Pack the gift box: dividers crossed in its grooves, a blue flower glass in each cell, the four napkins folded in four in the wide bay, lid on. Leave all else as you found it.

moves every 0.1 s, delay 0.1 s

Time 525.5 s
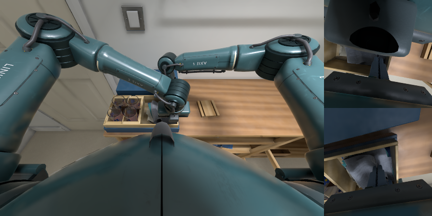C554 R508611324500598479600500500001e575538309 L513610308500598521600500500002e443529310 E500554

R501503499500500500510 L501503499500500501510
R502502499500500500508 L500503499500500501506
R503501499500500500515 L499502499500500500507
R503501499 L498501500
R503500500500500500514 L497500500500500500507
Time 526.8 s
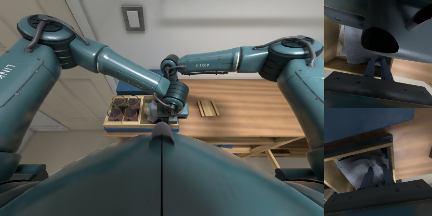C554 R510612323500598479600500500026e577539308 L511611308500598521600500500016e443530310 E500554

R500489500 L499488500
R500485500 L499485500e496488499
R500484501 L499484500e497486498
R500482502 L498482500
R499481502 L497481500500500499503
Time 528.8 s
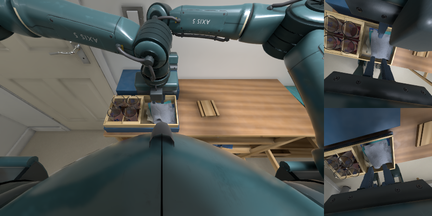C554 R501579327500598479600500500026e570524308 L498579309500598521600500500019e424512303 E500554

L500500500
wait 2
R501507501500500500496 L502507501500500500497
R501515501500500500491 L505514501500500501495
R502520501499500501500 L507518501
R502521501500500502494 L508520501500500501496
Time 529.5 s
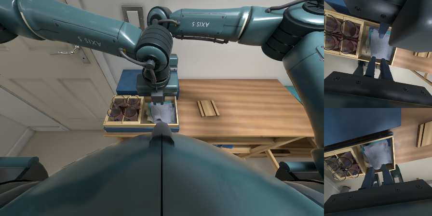C554 R501582327500598479600500500017e570525309 L499582309499598521600501500014e426514304 E500554

R503523501 L507522500500500502500
R502525501500499501496 L508524500
R502525501500500502500 L508524501500500501500
R502525501500500502500 L507525501500500501497e514511505
R502526501 L506525501e514510504
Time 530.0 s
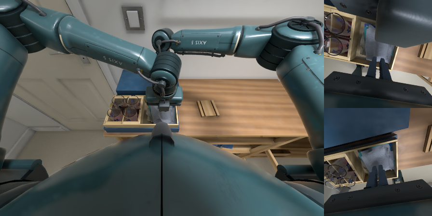C554 R502595328497598479600503500005e572532309 L503594309497598521600503500010e433520307 E500554

R501525501 L504524501500500501500
R500524501 L502523501
R500521501 L501522501
R500519501 L501520501
R500517500 L500517501
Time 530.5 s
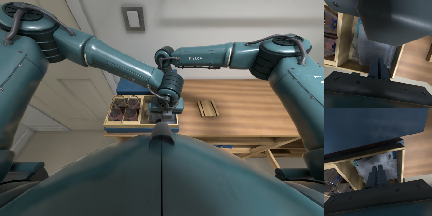C554 R503608328497598479600504500005e572539310 L505607310495598520600505500005e438526309 E500554

R500510500 L500510500
hold
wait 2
R500500500
R500501500 L500501500
R500502499
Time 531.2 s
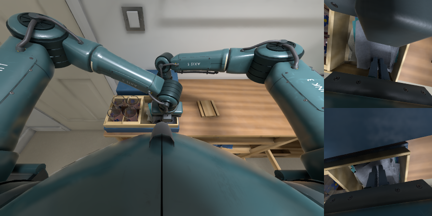C554 R503613328497598479600504500005e571541310 L505612310496598520600504500005e439529310 E500554

R500502499 L500502500
R500502499 L500502501
R500502500
R499503500500500500506 L499501500500500500506
R497503500 L497502500
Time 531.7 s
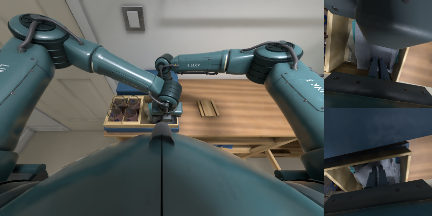C554 R503614328497598479600504500005e571542310 L505613310496598520600504500005e439530310 E500554

R496502499500500500509 L496502500500500500512
R496502499 L496502500
R496502500500500500507 L496502501500500500506
R496502500 L496502501
R496502499500500500506 L496502500500500499506
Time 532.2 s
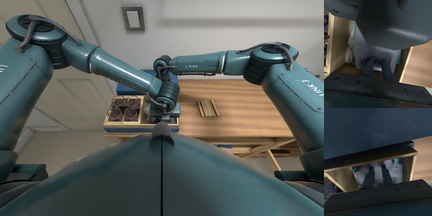C554 R501615328497598479600504500023e569543310 L504614311496598520600504500023e438530310 E500554

R496503499 L496502500
R496503500500500500506 L496502501500500500507
R496502500 L496501501
R497502500500500499507 L496501500500500500506
R497502500 L496501500
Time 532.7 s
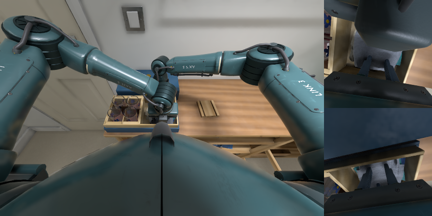C554 R499616328497598479600503500034e567543310 L502614311496598521600504500036e435530310 E500554

R497502500500500500507 L496501500500500499506
R496502500 L496501501
R495502499500500500506 L497501501500500500507
R496502499 L496501501
R497502500
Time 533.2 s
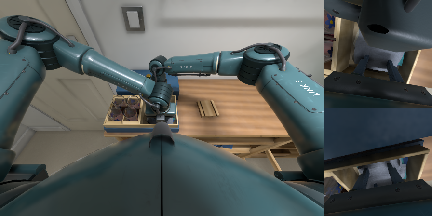C554 R497616328497598479600503500053e565543310 L500615311497598521600503500054e433530309 E500554

hold
R499502500499500500500 L499501500
L499502500
hold
hold
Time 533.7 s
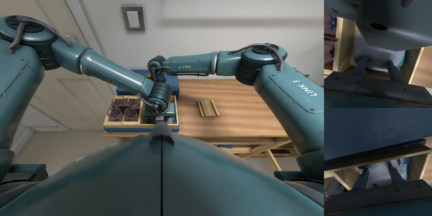C554 R497616328498598479600503500053e564543310 L499615311497598521600503500054e432530309 E500554

hold
R500496499500500499500 L500496500500500499500
R500490499 L500490500
R500486500500500499500 L500486501500500499500
R500483501500500499500 L500484500500500499500
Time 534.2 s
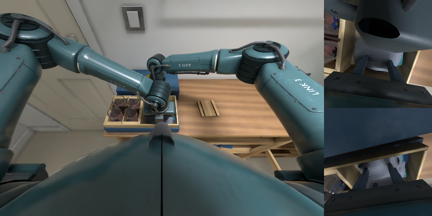C554 R497613328499598479600501500053e564542310 L499612311498598521600502500054e431529309 E500554

R501482500 L499482500500500499500
R502481500500500499500 L499481500500500499500
R503480501 L497481499
R504479502 L496481498
R505478502 L495480498
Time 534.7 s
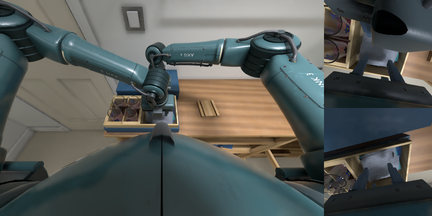C554 R497603328500598479600500500053e565537310 L498602310500598521600500500054e428524307 E500554

R506479501 L495480498
R507479502 L494479499
R508479502 L494479498
R509480501 L494480498
R510481501 L494481498500500500500
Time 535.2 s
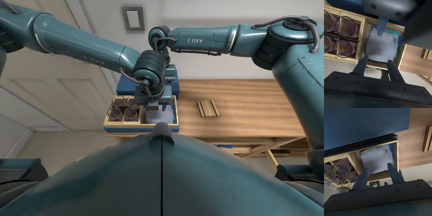C554 R501591329500598479600500500053e569531310 L495591309500598521600500500054e423518305 E500554

R510482502 L495481498
R510483502 L495482497
R509484501 L495484498
R508484501 L495485498e493490494
R507486501 L495486498e494490494
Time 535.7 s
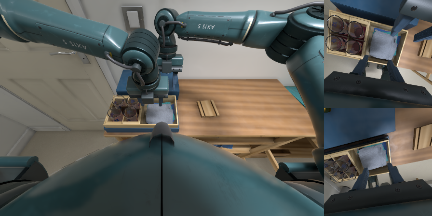C554 R506582330500598479600500500053e573526308 L492582308500598521600500500054e419513302 E500554

R506489501 L496488499
R504494501 L498493499
R502498500
L500500500
hold
hold
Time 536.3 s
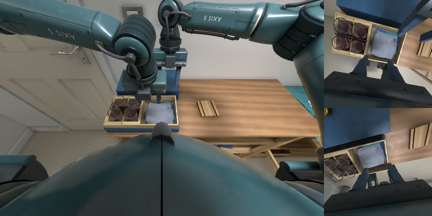C554 R508578330500598479600500500053e576524307 L491578308500598521600500500054e417510300 E500554

R497507500500499500493 L503506501500500500492
R495514500500499500483 L505513502500500500483
R494518500500500499500 L507518503
R494519499501501500484 L507519503500500500480
R493521499 L508521503
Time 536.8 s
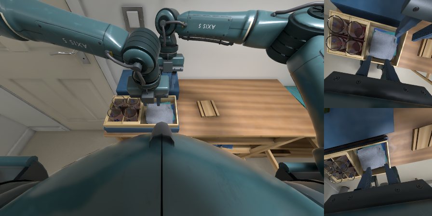C554 R506584330501598479600499500032e574526308 L493583309500598521600500500033e419512301 E500554

R493523499500500500484 L509522503500500499485
R492524499 L509523503
R492525499500500500484 L509524503500500500483
R493524499 L509524503
R494525500 L508524504
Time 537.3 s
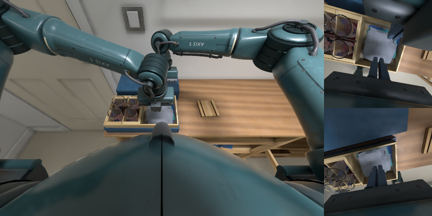C554 R502596329500598479600500500000e570532310 L498596310500598521600500500000e425519306 E500554

R495524500 L506524503e510512505
R496524500 L504524501e508511504
R498523500 L503522500e507511503
R500521500 L502521501
R500518500 L501519501
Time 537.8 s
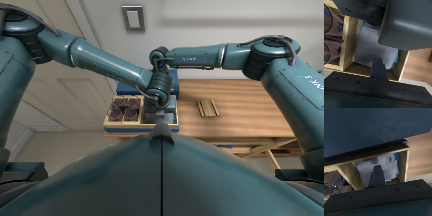C554 R500609329500598479600500500000e567539310 L501608311500598521600500500000e431526308 E500554

R499516500 L501516500
R499510500 L501509500
R500503500 L500503500
hold
hold
hold
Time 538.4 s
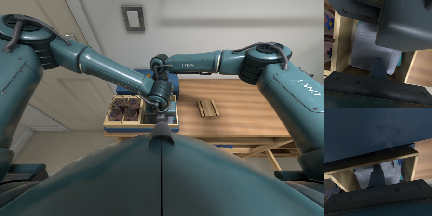C554 R500614329500598479600500500000e566543310 L501613311500598521600500500000e432530309 E500554

R500500500
hold
R500501500 L500501500
R500502500
R500502499
hold
R501501499 L501501500
R503502499 L502501500
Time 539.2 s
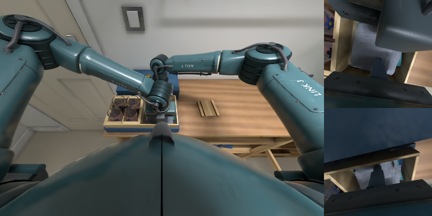C554 R500615329500598479600500500000e566543310 L501614311500598521600500500000e432530309 E500554

R504502499 L503501500
R505501499 L503501500
R505501499 L503500500
R505501499 L503500500
R504501499 L503500500
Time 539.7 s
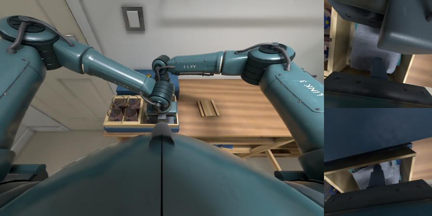C554 R502615328500598480600500500000e569543310 L502614311500598521600500500000e433530309 E500554

R504501499 L503501499
R505501499 L503501499
R505501498 L503501500
R505500498 L503501500
R504500499 L503501500
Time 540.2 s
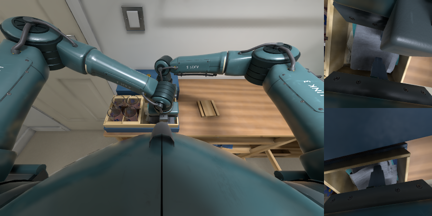C554 R505615328500598480600500500000e571543310 L504614311500598521600500500000e435531309 E500554

R503501499
L501501500
R501501500
hold
hold
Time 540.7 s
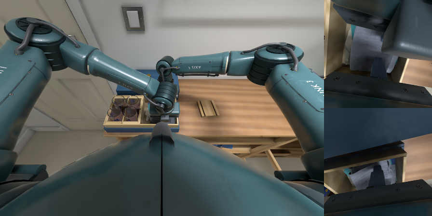C554 R506616327500598480600500500000e572543309 L505615311500598521600500500000e436531310 E500554

hold
R500496500 L500494500
R500491500 L500488500
R500487500 L500485501
R500485500 L500484500500500500510
